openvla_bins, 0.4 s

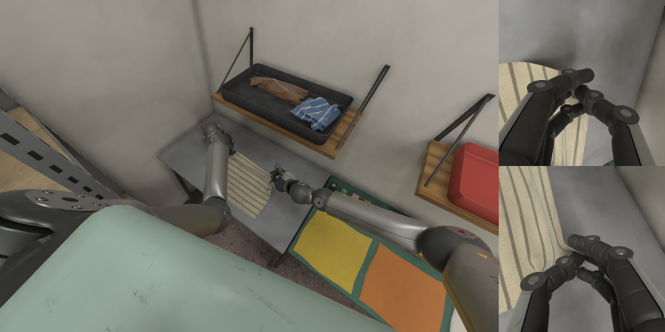R 124 48 850, -24 -20 95, 80 -60 8, 0, tips 0 -6 145, 23 -6 144, 0 10 149, -23 -1 144. L -98 -85 944, 22 23 95, 59 -81 6, 0, tips 0 1 143, 23 4 144, 0 -13 151, -23 2 144. Base. Head 23 54. Camera 829, 0 -58 -82

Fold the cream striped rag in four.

120 141 130 125 129 127 0 128 128 128 128 128 128 128 128 128 128 128 128 121 142 130 123 127 129 0 128 128 128 128 128 128 128 128 128 128 128 128 128 128 128 128 128
